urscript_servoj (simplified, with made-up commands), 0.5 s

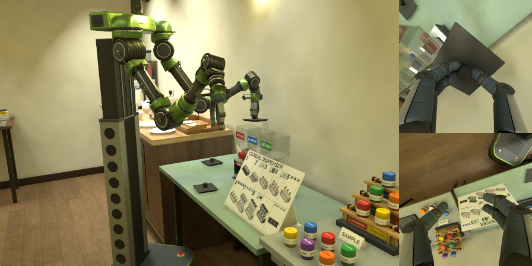R joints 23 33 107 -25 -105 -154, 564 -470 1220, 0 1 -100, -45 89 1, 65, tips 0 -41 145, 12 40 146, -12 40 146. L joints 18 26 94 -29 -101 -127, 583 425 1091, 1 -12 -99, 15 98 -12, 17, tips 0 16 145, 12 -18 146, -12 -17 146. Torso joints 764. Base. Camera 886 -1807 1494, -28 94 -22, 96 28 -4
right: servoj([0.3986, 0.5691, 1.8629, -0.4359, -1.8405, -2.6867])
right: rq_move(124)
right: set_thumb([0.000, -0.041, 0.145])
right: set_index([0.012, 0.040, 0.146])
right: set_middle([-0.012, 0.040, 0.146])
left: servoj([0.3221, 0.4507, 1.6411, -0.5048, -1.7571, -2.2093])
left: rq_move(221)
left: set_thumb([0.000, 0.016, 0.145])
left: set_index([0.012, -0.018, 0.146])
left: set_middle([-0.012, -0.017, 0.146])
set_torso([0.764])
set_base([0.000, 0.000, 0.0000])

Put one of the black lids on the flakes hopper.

right: servoj([0.3992, 0.5688, 1.8639, -0.4351, -1.8412, -2.6869])
right: set_index([0.012, 0.041, 0.146])
right: set_middle([-0.012, 0.041, 0.146])
left: servoj([0.0463, 0.5331, 1.6435, -0.6177, -1.9079, -2.1223])
left: rq_move(251)
left: set_thumb([0.000, 0.002, 0.139])
left: set_index([0.012, -0.006, 0.142])
left: set_middle([-0.012, -0.005, 0.141])
